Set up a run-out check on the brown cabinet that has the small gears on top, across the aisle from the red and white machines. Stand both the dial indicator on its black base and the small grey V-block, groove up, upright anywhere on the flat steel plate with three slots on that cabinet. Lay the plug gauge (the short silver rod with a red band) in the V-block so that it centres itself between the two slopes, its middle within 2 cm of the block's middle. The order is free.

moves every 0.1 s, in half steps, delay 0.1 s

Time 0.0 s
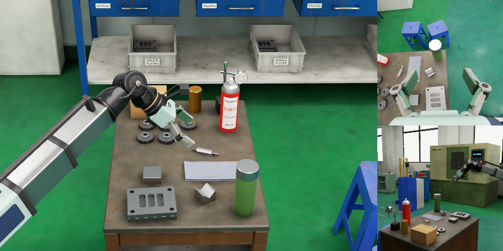C536 R507735566571570506503504400096e451702544

hold
B500503499
B500511495
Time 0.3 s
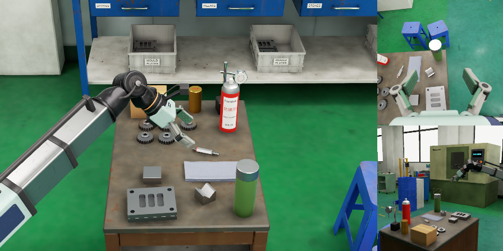C536 R507735566571570506503504400096e451702544

B500521489
B500532483
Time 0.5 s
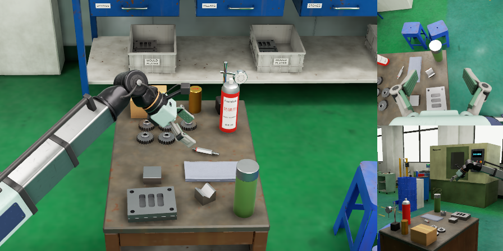C536 R508735567571570505502505400096e452702546

B499542479
B498550475
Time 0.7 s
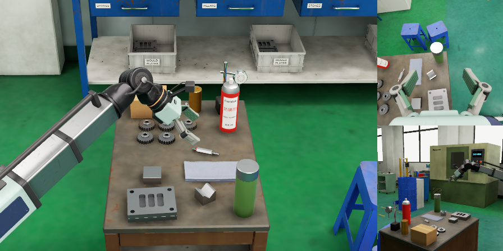C536 R512735570571570503500505400096e455702549

B497556471
B496561468
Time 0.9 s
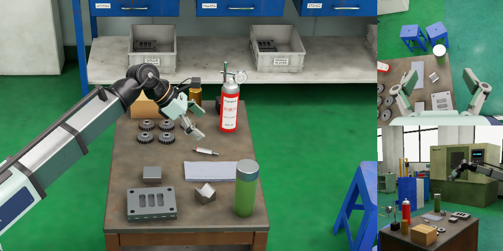C536 R516735575571570500496505400096e458702556

B494565467
B492567466
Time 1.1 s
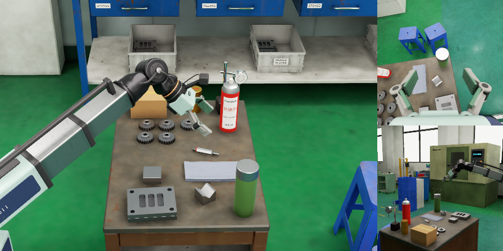C536 R522735580571571497491505401096e463702563

B491567466
B489564467
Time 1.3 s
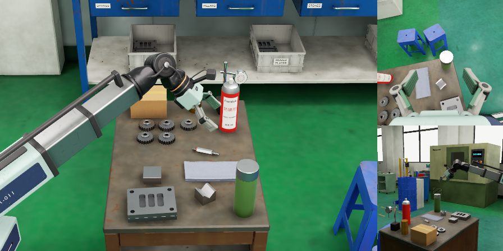C536 R527735586571571493486505401096e467702572

B488560469
B488555472
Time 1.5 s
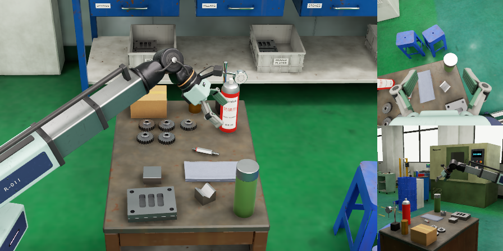C536 R531735591570571490481505402096e471702580

B488548475
B489539479
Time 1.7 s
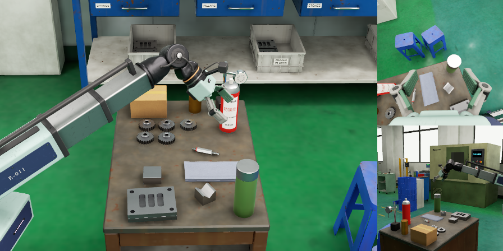C536 R534735594570571487478504403096e475702587

B491530483
B494521489
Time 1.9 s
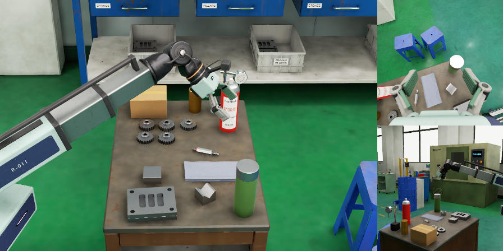C536 R537735597569571484474504404096e477702592

B497511494
hold
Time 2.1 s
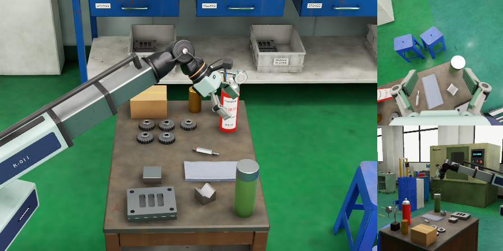C536 R538735598569571484473504404096e478702595

hold
hold
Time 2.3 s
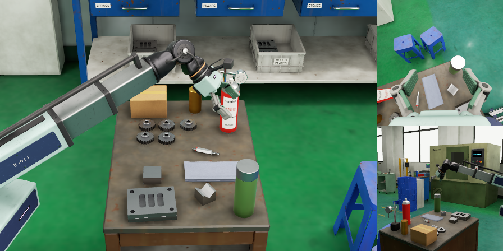C536 R538735598569570483472504404096e479702595

hold
hold
R497502500
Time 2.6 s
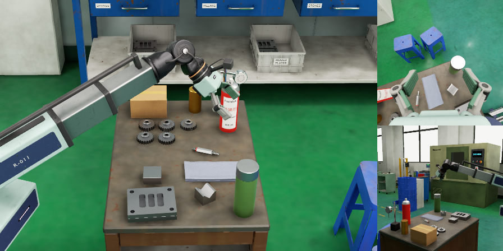C536 R538735598569570483472504404096e479702595

R489518501500506500500
R477540500500512503497
